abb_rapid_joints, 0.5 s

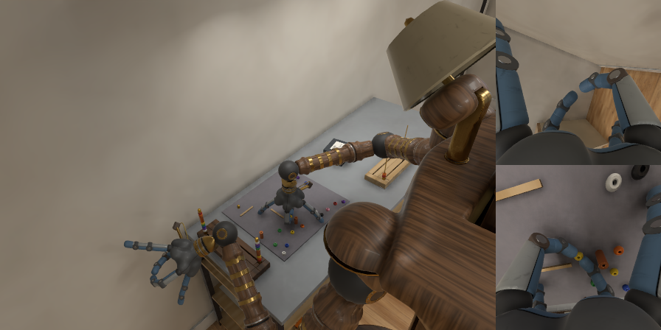R joints 44 61 -98 106 59 -91 -56, 604 -122 848, 0 0 -100, -51 86 0, 12, tips 0 -16 162, 138 0 164, 0 16 161, -138 0 163. L joints 68 22 -75 123 -43 -97 127, 646 510 1066, 43 83 -36, 79 -54 -28, 12, tips 0 16 163, 144 0 159, 0 -16 163, -143 0 160. Torso joints 392. Base. Camera -98 653 2023, 60 -49 -63, -69 -72 -10
T_ROB_R: MoveAbsJ [43.6,60.9,-98.3,106.2,59.5,-90.9,-56.4], vmax, fine, tool0;
T_ROB_R: g_MoveTo 12.2;
T_ROB_R: Set_thumb [0.0,-15.9,161.7];
T_ROB_R: Set_index [138.1,0.3,163.6];
T_ROB_R: Set_middle [0.2,15.8,161.4];
T_ROB_R: Set_ring [-138.4,0.0,163.4];
T_ROB_L: MoveAbsJ [68.3,21.6,-74.7,122.9,-43.2,-97.4,126.8], vmax, fine, tool0;
T_ROB_L: g_MoveTo 12.0;
T_ROB_L: Set_thumb [0.0,16.0,162.6];
T_ROB_L: Set_index [144.0,0.2,159.5];
T_ROB_L: Set_middle [0.2,-15.6,162.6];
T_ROB_L: Set_ring [-143.1,0.0,160.2];
Set_torso [392.4];
Set_base [0.0,0.0,0.0];

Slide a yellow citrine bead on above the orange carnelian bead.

T_ROB_R: MoveAbsJ [45.9,63.9,-94.7,111.8,63.6,-95.5,-55.7], vmax, fine, tool0;
T_ROB_R: g_MoveTo 0.0;
T_ROB_R: Set_thumb [0.0,-12.1,159.3];
T_ROB_R: Set_index [122.4,0.3,173.8];
T_ROB_R: Set_middle [0.2,9.9,157.2];
T_ROB_R: Set_ring [-123.2,0.0,173.6];
T_ROB_L: MoveAbsJ [68.3,21.5,-74.7,123.0,-43.2,-97.4,126.8], vmax, fine, tool0;
T_ROB_L: Set_thumb [0.0,16.1,162.6];
T_ROB_L: Set_index [146.3,0.2,157.3];
T_ROB_L: Set_middle [0.2,-15.3,162.0];
T_ROB_L: Set_ring [-146.9,0.0,156.5];
